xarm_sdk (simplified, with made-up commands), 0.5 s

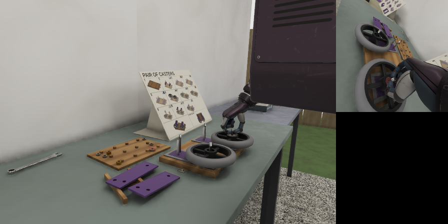R 378 -286 64, 0 0 -100, 51 86 0, 2, tips 15 28 90, 15 51 91, 5 36 58, -8 34 51, -18 33 47. Base. Camera -80 389 307, 75 -63 -21, -64 -77 1
arm.set_servo_cartesian([378.2, -285.6, 63.5, -179.9, -0.2, 149.4])
arm.set_gripper_position(26)
arm.move_thumb(14.8, 28.4, 90.2)
arm.move_index(15.3, 50.6, 91.1)
arm.move_middle(5.3, 36.3, 57.7)
arm.move_ring(-8.1, 34.3, 51.2)
arm.move_little(-17.8, 33.1, 46.6)
base.move(0.0, 0.0, 0.0)

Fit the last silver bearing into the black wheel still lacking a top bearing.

arm.set_servo_cartesian([378.0, -286.3, 67.1, -179.9, -0.2, 149.4])
arm.set_gripper_position(185)
arm.move_thumb(13.7, 18.2, 90.4)
arm.move_index(13.3, 60.8, 91.7)
arm.move_middle(5.3, 36.4, 62.7)
arm.move_ring(-8.0, 34.1, 54.9)
arm.move_little(-17.9, 33.1, 50.2)
base.move(0.1, 0.0, 0.0)
